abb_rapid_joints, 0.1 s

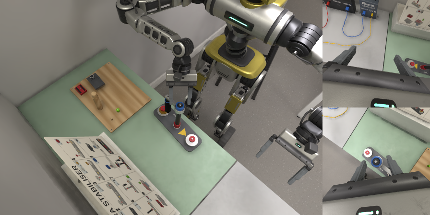R joints 84 34 -88 123 -120 71 53, 418 -14 221, 41 34 -84, 64 -77 0, 58. L joints -22 68 30 128 -119 66 21, 429 383 245, 69 -6 -72, -10 -99 -1, 110. Torso joints 471. Base. Camera 824 224 1004, -38 -31 -87, -64 77 1
T_ROB_R: MoveAbsJ [84.0,34.2,-87.5,123.0,-119.8,71.1,52.7], vmax, fine, tool0;
T_ROB_R: g_MoveTo 58.3;
T_ROB_L: MoveAbsJ [-21.6,68.3,29.6,128.0,-118.6,66.3,21.4], vmax, fine, tool0;
T_ROB_L: g_MoveTo 110.0;
Set_torso [471.4];
Set_base [0.0,0.0,0.0];

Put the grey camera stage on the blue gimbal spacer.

T_ROB_R: MoveAbsJ [86.4,38.7,-86.0,122.8,-112.3,70.4,44.9], vmax, fine, tool0;
T_ROB_R: g_MoveTo 70.3;
T_ROB_L: MoveAbsJ [-21.6,68.4,29.6,128.1,-118.6,66.3,21.5], vmax, fine, tool0;
Set_base [-0.2,0.0,0.0];
